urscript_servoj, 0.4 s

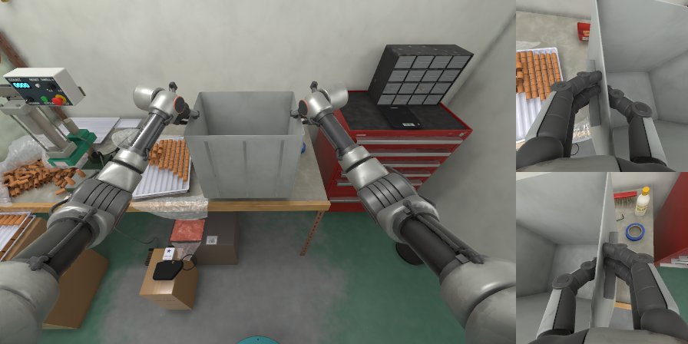R joints 57 8 -35 61 30 -62 112, 877 -166 1170, 66 25 -71, 17 -97 -18, 0, tips 0 -7 144, 23 9 147, 0 9 147, -23 27 146. L joints 55 17 -31 64 36 -63 105, 872 272 1170, 67 -23 -71, -15 -97 17, 0, tips 0 8 144, 23 -8 147, 0 -8 147, -23 -26 146. Torso joints 924. Base. Head 0 48. Camera 134 1 1652, 67 0 -74, 0 -100 0
servoj([0.9907, 0.1426, -0.6183, 1.0641, 0.5180, -1.0851, 1.9475]) # right
rq_move(255) # right
set_thumb([0.000, -0.007, 0.144]) # right
set_index([0.023, 0.009, 0.147]) # right
set_middle([0.000, 0.009, 0.147]) # right
set_ring([-0.023, 0.027, 0.146]) # right
servoj([0.9615, 0.2985, -0.5472, 1.1206, 0.6336, -1.1012, 1.8278]) # left
rq_move(255) # left
set_thumb([0.000, 0.008, 0.144]) # left
set_index([0.023, -0.008, 0.147]) # left
set_middle([0.000, -0.008, 0.147]) # left
set_ring([-0.023, -0.026, 0.146]) # left
set_torso([0.924])
set_base([0.000, 0.000, 0.0000])
set_head([0.0011, 0.8361])

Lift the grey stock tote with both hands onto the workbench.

servoj([1.0408, 0.0875, -0.6422, 0.8314, 0.5538, -0.9192, 1.8750]) # right
set_thumb([0.000, 0.012, 0.133]) # right
set_index([0.023, -0.004, 0.141]) # right
set_middle([0.000, -0.004, 0.141]) # right
set_ring([-0.023, 0.015, 0.143]) # right
servoj([1.0009, 0.2449, -0.5645, 0.9107, 0.6580, -0.9477, 1.7383]) # left
set_thumb([0.000, -0.012, 0.133]) # left
set_index([0.023, 0.005, 0.141]) # left
set_middle([0.000, 0.005, 0.141]) # left
set_ring([-0.023, -0.014, 0.143]) # left
set_torso([0.926])
set_base([0.000, 0.000, 0.0003])
set_head([0.0031, 0.8364])
